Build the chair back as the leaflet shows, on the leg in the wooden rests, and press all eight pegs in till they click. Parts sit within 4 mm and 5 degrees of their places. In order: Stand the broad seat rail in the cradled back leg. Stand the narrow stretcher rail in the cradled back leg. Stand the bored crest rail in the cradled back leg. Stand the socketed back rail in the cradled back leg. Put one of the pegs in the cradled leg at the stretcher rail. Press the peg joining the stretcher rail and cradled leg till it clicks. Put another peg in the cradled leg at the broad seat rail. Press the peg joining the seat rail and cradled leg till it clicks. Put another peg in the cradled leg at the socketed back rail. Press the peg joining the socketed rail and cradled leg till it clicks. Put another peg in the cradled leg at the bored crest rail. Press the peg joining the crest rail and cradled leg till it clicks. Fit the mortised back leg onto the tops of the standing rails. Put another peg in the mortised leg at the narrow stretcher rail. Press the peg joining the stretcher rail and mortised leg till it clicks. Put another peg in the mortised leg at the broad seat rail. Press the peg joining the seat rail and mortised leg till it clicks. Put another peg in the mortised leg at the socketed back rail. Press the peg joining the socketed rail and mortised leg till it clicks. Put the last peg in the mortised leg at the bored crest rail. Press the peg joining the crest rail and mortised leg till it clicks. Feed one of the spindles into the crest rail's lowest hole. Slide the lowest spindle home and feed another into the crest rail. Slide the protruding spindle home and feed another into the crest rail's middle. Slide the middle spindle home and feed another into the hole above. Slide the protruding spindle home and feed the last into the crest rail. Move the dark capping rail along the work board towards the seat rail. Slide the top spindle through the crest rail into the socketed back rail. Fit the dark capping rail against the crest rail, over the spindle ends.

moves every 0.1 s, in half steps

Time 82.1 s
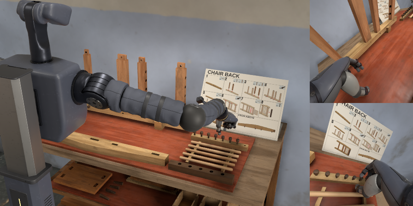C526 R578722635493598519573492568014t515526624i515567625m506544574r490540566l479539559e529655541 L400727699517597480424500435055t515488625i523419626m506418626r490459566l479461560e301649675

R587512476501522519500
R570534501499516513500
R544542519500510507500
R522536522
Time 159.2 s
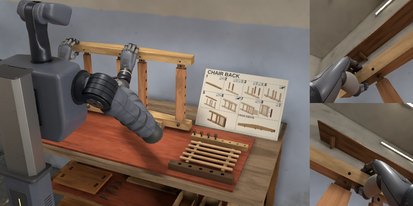C526 R469652709524500597503400500031t515521624i521567625m504568625r488569621l473570609e495700595 L399653738540498592500600503031t516478624i521432626m504432626r487432622l473432609e304659675

R499498496 L501498497
R499500498 L501502497
R499504498 L501506497
R499506498 L501506497
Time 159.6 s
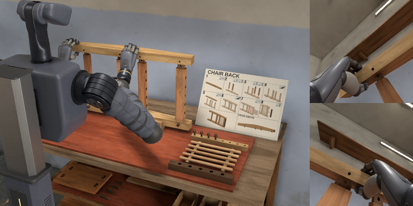C526 R469652709524500597503400499031t514522624i521567625m504569626r488569621l473570609e495700595 L399654738540498592500600503031t516478624i520432626m504432626r487432622l473432609e305660675

R502510499501500504500 L501504497503500501500
R502512499 L501504497
R501496497501500502500 L501498497500500500500
R500494500 L502494499
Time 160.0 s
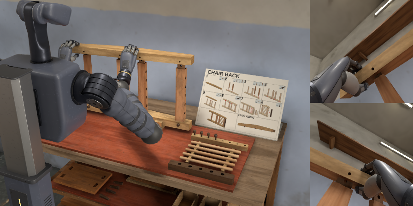C526 R469653709524500597503400499031t514522624i521567625m504569626r488570621l473571609e494700594 L399655738540497592500600503031t516478624i520432626m504432625r487433622l473433609e305660674

Rt509536487i499485496r500495499
hold
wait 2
R501496497 L501498497
R499494498501500504500 L501496497
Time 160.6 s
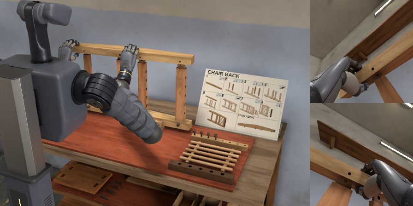C526 R469653709524500597503400499031t514522624i521567626m504569626r488570621l473571609e494700595 L399655738540498592500600503031t516478624i520432626m504432625r487433622l473433609e305660674

R500492500 L501492497
R500490500501500504500 L500488500501498502500t500464487
R500490500 L502488499
Rt509535487i499487496m500493498l499497500 L501490497
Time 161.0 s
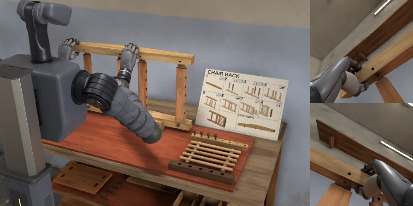C526 R469652710524500597505400499031t514521624i521567626m504569626r488570621l473570609e494700595 L399653739539498592499600503031t516478624i520432626m504432625r487432622l473433609e304659675

R499494498501500504500
R499498498 L499500498501500502500
R501502497 L500504500
R501506497502500503500 L501506497
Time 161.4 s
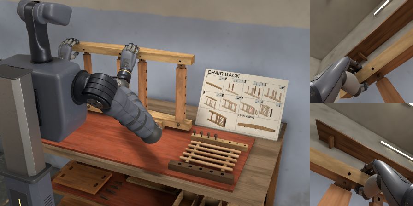C526 R469652710524501597505400499032t514521624i521567625m504569626r488570621l472570609e494700595 L399653739539498592498600503031t516478624i520432626m504432625r487432622l473433609e304659674

R499510496t510536487i499486496l500496499 L499506496
R499512496 L499506496
R501514497501500504500 L501506497503500501500
R501494502 L502496499500500500500l499502500
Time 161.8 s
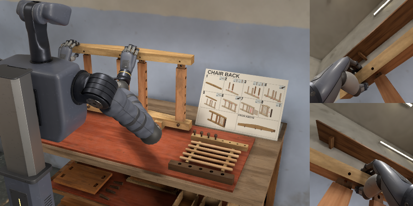C526 R469653709524500597505400498032t514522624i521568626m504570626r488571622l473572609e494701594 L399655738539498592498600503031t516478624i520432626m504432625r487433621l473433609e305660674

Rm500491497l500496500 L500490500500500500500
R502494499502500503500
Ll500503499
hold
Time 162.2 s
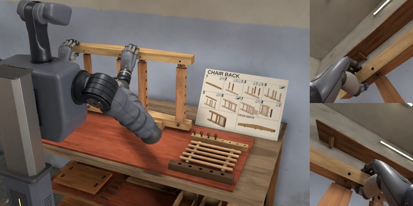C526 R469652709524500597505400499032t515522624i520567626m504569626r488570622l473571609e494701595 L399654738539498592498600503031t516478624i520432626m504432625r487433621l472434609e304660674

hold
hold
R502494499502500506500 L501494497503500501500
R501490497 L501490497
R501490497 L501488497
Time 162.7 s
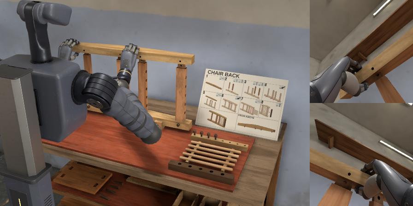C526 R469652710524500597506400499032t514522624i520567626m504569626r488570622l473571609e493701595 L399654738539498592497600504031t516478624i520432626m504432625r487433621l472434609e304659674

R501492497502498503500
R501496497 L499496496503498501500
R501500497502500503500 L501502497
R501504497 L501506497
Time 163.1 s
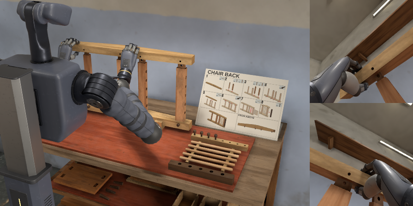C526 R470652709523500597506400498032t515522624i520567626m504569626r488570622l473571609e494700595 L399653738539497592497600504031t516478624i520432626m504432625r487433621l472434609e304659674

R499506498 L501506497t499464487l501502500
R499504498 L499506498
R498502497503500505500t510537487i500487497m500493498r499496499l498498500 L499508498501502502500
R497504495 L499508498
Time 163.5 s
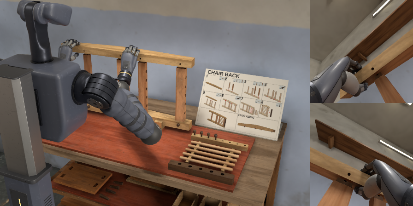C526 R470654710523500597507400498032t515521624i520566625m504568625r488569621l473570609e493701594 L399655738539497592496600505031t516478624i520432626m504432625r487433621l473433609e304660674

R498506497 L498508497
R499506498501502504500i499489496m500494498l499497500 L501508497
R501506497t510535488m500495498 L501508497
R499504496t510534489i499490497l500496500 L501508497
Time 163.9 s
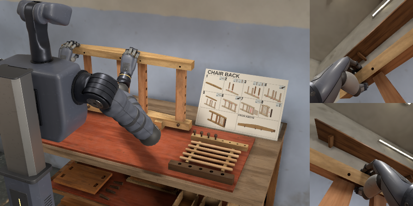C526 R470657709524500597508400498032t515520625i521566625m504568625r487569621l472570609e492702594 L399657738540497592496600505031t515478624i520432626m504432625r487433621l473433609e304661674

R498506497502500503500t510536488 L501506497501500502500
R499506498t510537487i500488497m500494498 L501504497
Rt510538486
R500504500t510537486
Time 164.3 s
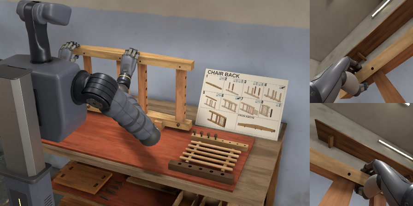C526 R469657709524499597508400497032t515521624i521567626m504569626r487570622l472571610e492702594 L399658738539497592495600505031t516477624i520431626m504432625r487432621l473433609e305661674

Rt510536487i499487496m500493498l500495499
R500498500 L500500500
hold
hold
R500498500
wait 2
R500496500
hold
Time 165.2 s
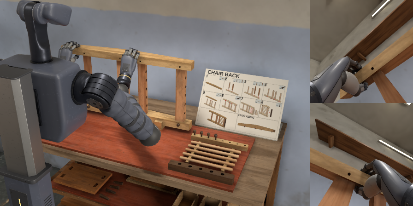C526 R469657709524500597508400498032t515521624i521567626m504569626r487570621l472570609e492702594 L399658738540498592495600505031t516477624i520431626m504432625r487432621l473433609e304661674

hold
Lt498465487r500504499l500502499
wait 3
Rl501496500
hold
R499500498500500500500t506521495i500493498m500496499r500497499l500498500 Lt498480495i501511497m500506498r500502500l500501500
Rt501502500i500499500m500499500r500499500l499500500 L497500499t500498500i500501500m500501500r500501500l500501500
R499500498502500503500t500498500i500501500m500501500r500501500l500501500 Lt500501500i500499500m500499500r500499500l500499500
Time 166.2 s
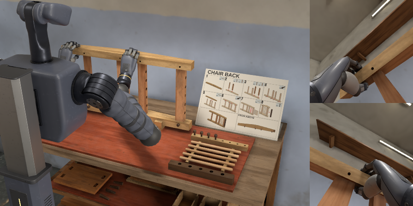C526 R469657709524500597506400498033t515520625i521567626m505569626r487570621l472570610e493702593 L399657738540498592495600505032t516478624i521431626m504431626r487432622l472433609e304661674

R497502499t500498500i500503500m500503500r500503500l500503500 Lt500502500i499497500m500497500r500497500l500497500
Rt500498500i500504500m500504500r500505500l500504500 Lt499503500i500496500m500496500r500496500l500495500
Rt500495500i500508500m500507500r500507500l500508500 Lt499506500i500493500m500493500r500492500l500490500
R497500492t500492500i500512500m500510500r500511500l500512500 L494500492t499509500i501490500m500490500r500489500l500486500
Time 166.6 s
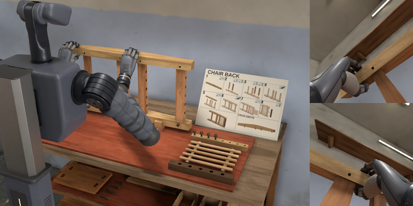C526 R469657709524499597508400497041t515517625i521572626m504573626r487575622l472575610e492702594 L399658738540498592495600505040t515482624i520426626m504427626r487428622l473428609e304661674

R491500475t500494500r501507500l500509500 L485498477t500507500l500489500
R482500459t501497500 L472498458t500503500r501494500
R476500446t501500500i500501500 L459498441i500499500
R476498446 L452498436
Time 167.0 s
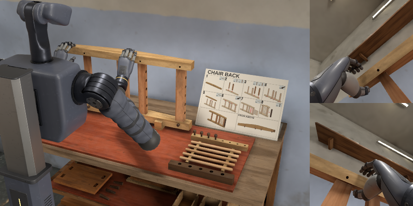C526 R465657701524499597508400497055t515511625i521581626m504581626r488582622l472584610e492705588 L393658730540497592495600505055t515488624i521418626m504419626r487418622l473417609e298659669

R481498457t500501500 L454500437
R489500476 L462500446
R494502492 L475500462
L486500478
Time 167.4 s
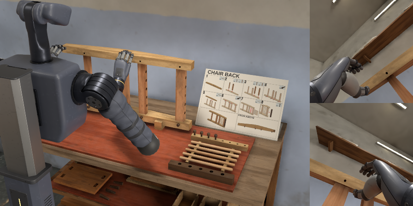C526 R462657695524499597508400497054t515512625i521581626m504581626r488582622l472584610e491707584 L384658718540497592495600505054t515488624i521418626m504419626r488418622l473417609e289656663

L493500493
L499500498
hold
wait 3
R501500502 L501502502
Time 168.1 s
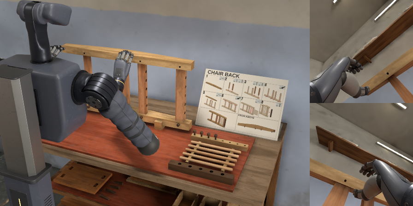C526 R462657695524499597508400497054t515512625i521581626m504581626r488582622l472584610e491707584 L384658717540497592495600505054t515488624i521418626m504419626r488418622l473417609e289656662

hold
hold
hold
B500500499
B500500490
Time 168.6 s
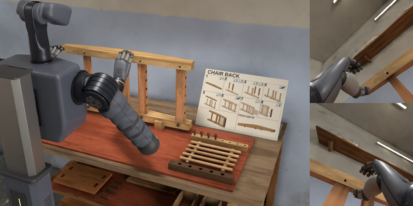C526 R463657695524499597508400497054t515512625i521581626m504581626r488582622l472584610e491707584 L384658717540497592495600505054t515488624i521418626m504419626r488418622l473417609e289656662

B500500473
R503500498 L504500499 B500500457
B500500451
B500500456
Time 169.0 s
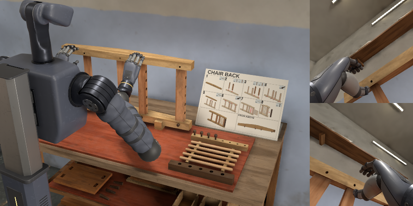C526 R479657685536499593508400496054t515512625i521581626m504581626r488582622l472584610e492707573 L403658717551497586496600506054t515488624i521418626m504419626r488418622l473417609e300656673

R500500500 B500500471
hold
L494500502
R497500502 L496500501
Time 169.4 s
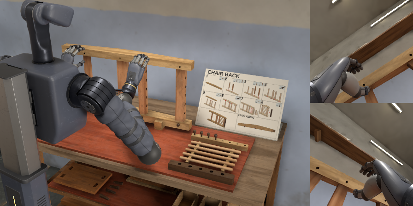C526 R482657682539499592508400496054t515512625i521581626m504581626r488582622l472584610e492707568 L408658717554497584496600506054t515488624i521418626m504419626r488418622l473417609e306656678

hold
hold
hold
Rt500498500i500503500m500497499
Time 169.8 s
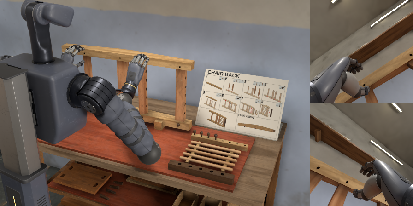C526 R482657682539499592508400496054t515512625i521581626m504581626r488582622l472584610e492707568 L408658717554497584496600506054t515488624i521418626m504419626r488418622l473417609e305656678

Rt500492501i498510501m500483491r500491498l501496500
Rt500483500i496518500m500470475r501469483l503475495
Rt500479499i495518499m501468458r502461462l506457477
Rt500483497i496515497m502479459r502470451l506461456
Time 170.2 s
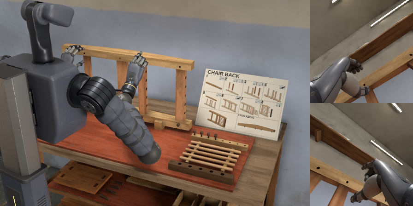C526 R482657682539499592508400496066t515493625i517601625m506547592r489546595l478549597e492707568 L408658717554497584496600506054t515488624i521418626m504419626r488418622l473417609e305656677

Rt500491498m502492474r501487466l502480457
Ri499503499r501497485l501496475
Rm500500497r500500498l500501491
R502500499t500504501i500498501r500501495l501501496 Lt500502500i500498500m500498500r500498500l500497500
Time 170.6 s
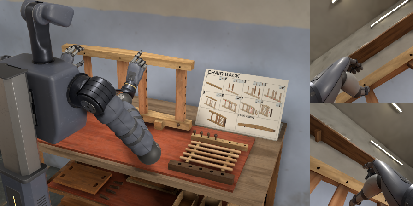C526 R482657682539499592508400496072t515488623i515605624m506544575r490540571l479538562e492707568 L408658717554497584496600506054t515488624i521418626m504419626r488418622l473417609e305656677

R513508494494500502500t500512501i500490501r500501495l500501497 L498496504494500502500t500507500i500493500m500492500r500493500l500492500
R527518487486500504500i500489501 L494492509487498506500t500507500
R545530477478502507500t500513500i500487500 L489486517478498510500
R558540468471502510500t500512500i500487500 L487480520471498514500
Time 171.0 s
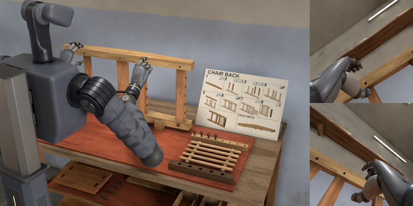C526 R490663679540513591512401509050t515502624i515592625m506544575r490540566l478539559e495706562 L406656720553511584490599493068t515495624i521412626m504411626r488411622l473409609e302653676

R566544466466502510500t500513500i500486500e548470439 L487478523467498515500
R569548466463502510500t500515500i500486500 L487478523467496515500
R573548469462502511500t500513500i500487500 L486480526467496515500
R573548469463502513500t500510500i500488500 L484482527465498516500
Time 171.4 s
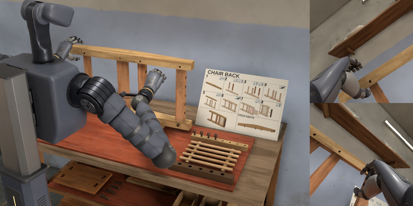C526 R505675671539540583520408535026t515519624i515574625m506544575r490540566l478539559e506698549 L403653725548538579479592468069t515495624i521412626m504411626r488411622l473409609e296645671

R570548468464502512500t500508500i500494500e557436452 L484480527465498516500
R570548468463502510500t500506500i500496500 L486480526465496516500
R571548470462502511500t500502500i500497500 L486480529465496516500
R571550470463502513500i500499500 L486482529464496514500
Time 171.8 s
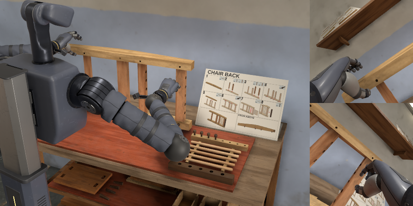C526 R521686664535564568528423558017t515525624i516569625m506544574r490540566l478539559e517684539 L399649731540563567470578445069t515495624i521412626m504411626r488411622l473409609e293640669

R571550470463502513500t501511497i501488497m500500498r500500498l501500499 L486482529464496514500
R571550470462502511500t500502500i500499500m501500500r500500499l501500500 L487482528465498516500
R571550470463502510500t501511498i501490498m500500498r500500498l500500499 L487482528465498516500
R571550470464502512500t499499501i499502501m500500501r500500501l500500501 L488484529464496514500
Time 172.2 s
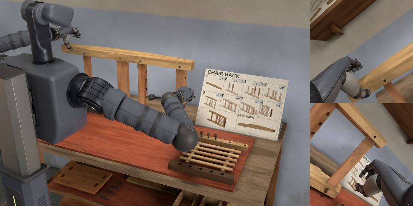C526 R536698656530583547535445576006t516532623i516562624m506544573r490540565l479539559e523671535 L396646737530582548464556426069t515495624i521412626m504411626r488411622l473409609e296639672

R572550471463502513500t499496501i499503501 L487484530467496515500
R572550471463502513500 L487484530467498515500
R571550470464502512500e507484507 L489488527468498514500e535486532
R571552470464502512500e513474523 L490496521473498513500e532486527
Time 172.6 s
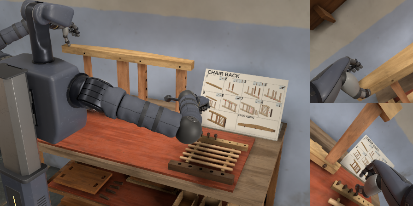C526 R552710648522595522540471587014t515526624i515566625m506544574r490540566l479539560e526664536 L393644742520594526460532414069t515495624i521412626m504411626r488411622l473409609e303637679

R570554472463502513500 L493514514481498511500
R574552475463502510500 L497532509489498505500
R560562493471500507500 L498544504
R549566516480500506500 L498546501
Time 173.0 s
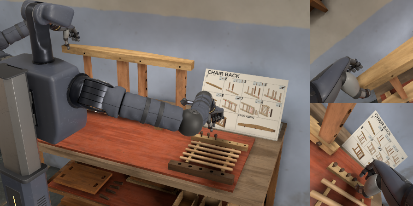C526 R566723644515599498542496591014t515526624i515566625m506544574r490540566l479539560e528662545 L392651743516597519460524412069t515495624i521412626m504411626r488411622l473409609e306637680

R532556522 L500542500500500500500
R516538521497500499500 L500536500
R506520513 L499522498
hold
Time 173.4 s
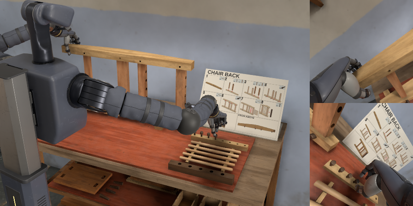C526 R570731648514599495542499591014t515526624i515566625m506544574r490540566l479539560e527666554 L392657744516597519460524412069t515495624i521412626m504411626r488411622l473409609e304639679

hold
Lt500497500m500502500r500502500l500502501
Lt500489500i500508500m500511500r500510500l500511501
R501502502 Lt500488500i500509500m500512500r500511500l500512501
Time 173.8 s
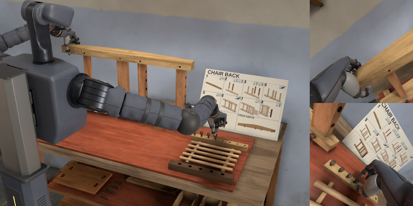C526 R570731648514599495542498591014t515526624i515566625m506544574r490540566l479539560e527666554 L392657744516597519460524412058t515489625i521415626m504417626r488417622l473416610e304639679

Lt500489500i500509500m500512500r500512500l500510500
Lt500491500i500511500r500505500l500508499
Lt500498499i500502499m500502499r500504500l500503499
Lt501480496i500509498m500505498r500503499l500499500
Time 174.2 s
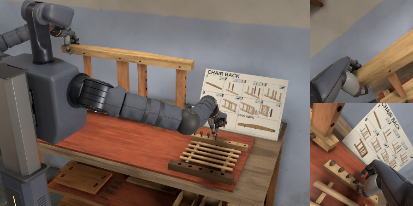C526 R570731648514599495542498591014t515526624i515566625m506544574r490540566l479539560e527666555 L392657744516597519460524412049t515486625i521422626m504423626r488424622l473424609e304639679

Lt503463489i500515496m500508497r500505499l500501500
Lt504457485i500520496m500511497r500506499
Lt504459486l500502500
Lt504457485i499524495m501514497l500503500
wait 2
Lt504459486i500522495
Lt503461488i500520496m500512497
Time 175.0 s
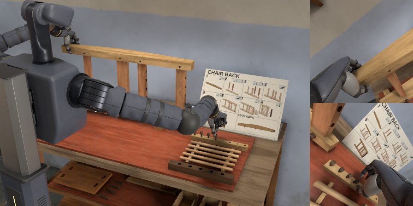C526 R570731648514599495542498591014t515526624i515566625m506544574r490540566l479539560e527666555 L392657744516597519460524412045t515483624i521423625m504424626r487425622l473424609e304639679

Lt503463489i500519496
Lt503465489i500518496m500511497
Lt502466490
Li500517497
hold
R502506499
R502516496
R501520497
R500518500
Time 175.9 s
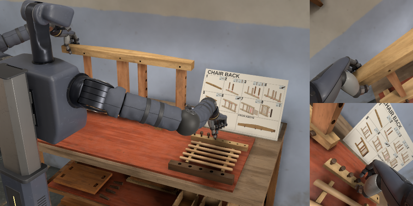C526 R570734647514599495542498591014t515526624i515566625m506544574r490540566l479539560e527667555 L392657744516597519460524412045t515483624i521422625m504424626r487425622l473424609e304639679

R500512500
hold
hold
Rt500506500i500495500
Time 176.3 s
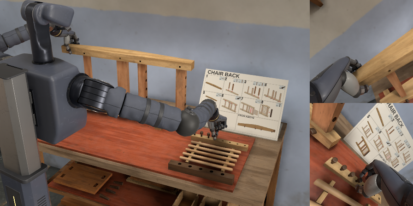C526 R570735647514599495542498591014t515526624i515566625m506544574r490540566l479539560e526668555 L392657744516597519460524412045t515483624i521422625m504424626r487425622l473424609e304639679

hold
Rt500506500i500495500
Rt500505500i500495500
Rt500505500i500495500
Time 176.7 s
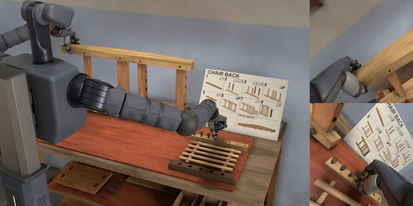C526 R570735648514599495542498591004t515533625i515561626m506544574r490540566l479539560e526668555 L392657744516597519460524412045t515483624i521422625m504424626r487425622l473424609e304639679

Rt500505500i500495500
Rt501503499i501496499
Rt501507497i501492497m500500498r500500498l500500498
Rt501512495i502488495m500500497r500500497l501500497
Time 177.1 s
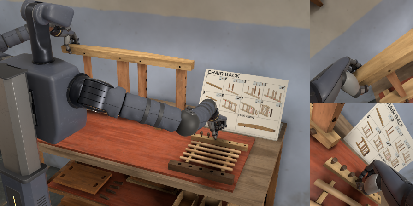C526 R570735648514599495542498591003t515534624i516559626m506544573r490540565l479539559e526668555 L392657744516597519460524412045t515483624i521422625m504424626r487425622l473424609e304639679

Rt501512496i502489496
Rt501513496i502489496m500500497r500500497l501501497
Rm500500497r500500497
Rm500500497l500500498
Rm500500497r500500497l500500498
Lt501467491l501502500
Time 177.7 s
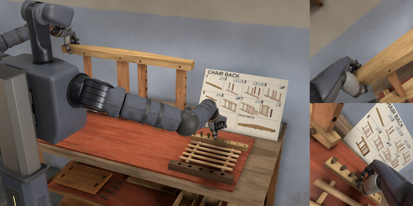C526 R570735648514599495542498591002t515534624i516559625m506544568r490540561l479540555e526668555 L392657744516597519460524412045t515483624i521422625m504424626r487425622l473424609e304639679

R500492500m500500497r500501497l500501498
R500474500
R501456497m500500497r500501498l500501498
R496448491 Lt502466490
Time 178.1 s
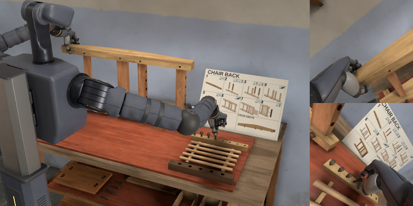C526 R570730648514599495542498591002t515534624i516559625m506544566r490541558l479541552e527666554 L392657744516597519460524412045t515484624i521423625m504424625r487425622l473424609e304639679

R489448476m500501497r500501498 Lt502465489
R476452453
R456456445501496497500e505464427 Lt502464489i499518496
R431458464502490489500r499502499l500501499
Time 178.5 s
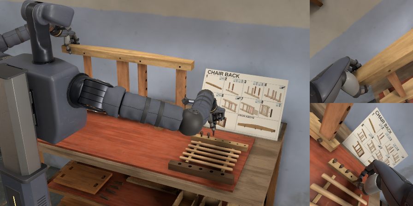C526 R565719639516599496541497591003t515534624i516559625m506545563r490542556l478541551e528660542 L392657744516597519460524412045t515483624i521422625m504424625r487425622l473424609e304639679

R410460495504484481500
R403466521506480477500
R403470535507480474500
R401470539507478474500
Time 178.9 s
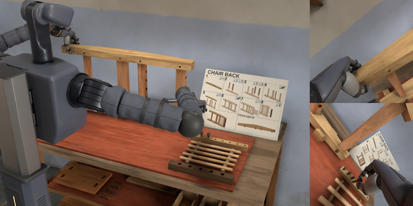C526 R545711642533594503527487596003t515534624i516559625m506545563r490543555l478542551e528659537 L392657743516597519460524412045t515483624i520423625m504424625r487425622l473424609e304638679

R403470538507478474500
R403470538507478474500
R403470538507478474500e499520542
R405470537507478474500e497520550
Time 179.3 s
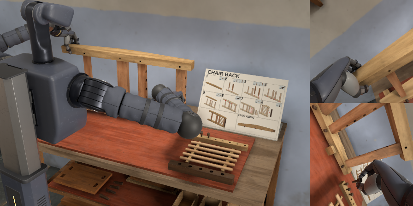C526 R524704651550585515507479597003t515534624i516559625m506545563r490543555l478542551e527664545 L392657744516597519460524412045t515483624i520423625m504424625r487425622l473424609e304638679

R405470537508480473500e494526557
R405472537508480473500
R405470537507478474500
R406470539507478474500
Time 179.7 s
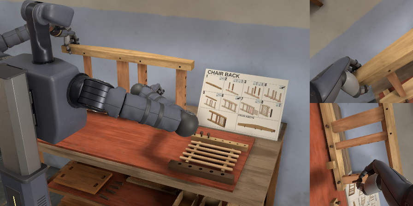C526 R504697660562573529486474596003t515534624i516559625m506545563r490543555l478542551e525670558 L392657744516597519460524412045t515483624i520423625m504424625r487425622l473424609e304639679

R407470538507478474500
R406472536507478474500e474516577 Lt502463489r501506499l499501500
R406472536508478473500e471512579
R406470536508478473500e467510580
